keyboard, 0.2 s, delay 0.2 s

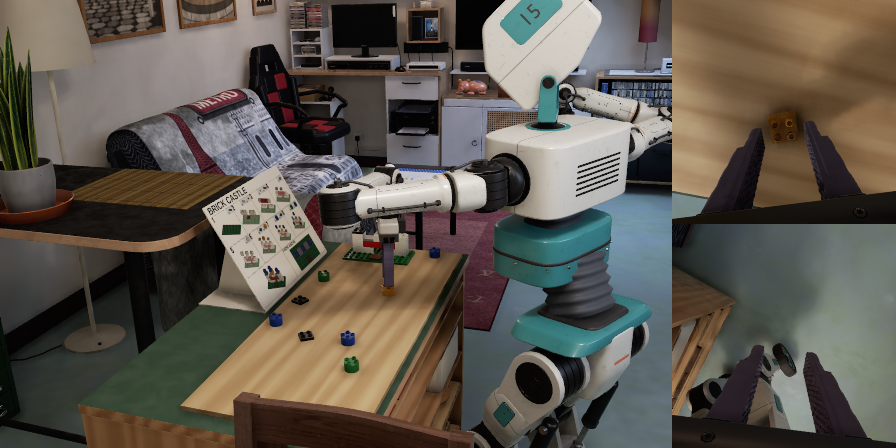R 620 609 2039, 0 100 0, 100 0 1, 44. L 101 744 1703, 0 100 0, -1 0 100, 44. Base. Camera 803, -1 33 94, 100 4 0

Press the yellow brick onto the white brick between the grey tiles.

L> f10 s1
